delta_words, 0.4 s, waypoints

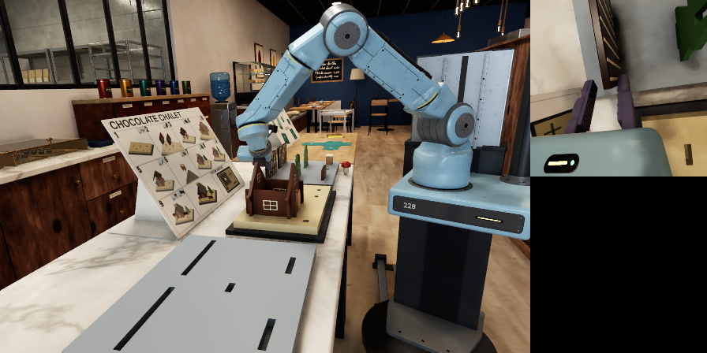R -5 243 1000, 18 75 63, 96 0 -28, 29. Base. Camera 1132, -1 27 96, 100 5 0

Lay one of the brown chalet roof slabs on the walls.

R left 2 down 2 away 2 tipright 1 close 21 B500500500
